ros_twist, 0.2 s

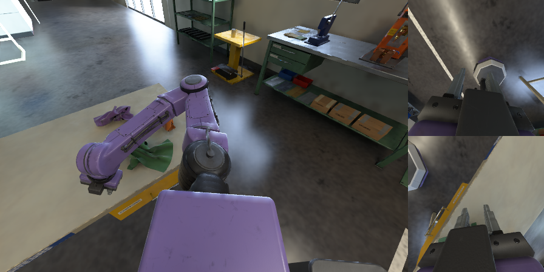R 410 -268 968, 42 0 -91, 91 0 42, 36. L 400 383 983, 0 0 -100, 18 -98 0, 50. Base. Head -86 49. Camera 57 -78 1480, 5 -66 -75, -100 -7 0

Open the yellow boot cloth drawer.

right_twist: {linear: {x: 0.000, y: 0.000, z: 0.000}, angular: {x: 0.00, y: 0.00, z: 0.00}}
right_gripper: {position: 0.036}
left_twist: {linear: {x: 0.000, y: 0.000, z: 0.000}, angular: {x: 0.00, y: 0.00, z: 0.00}}
left_gripper: {position: 0.050}
cmd_vel: {linear: {x: -0.072, y: 0.004}, angular: {z: -0.62}}
head: {pan: 0.00, tilt: 0.00}
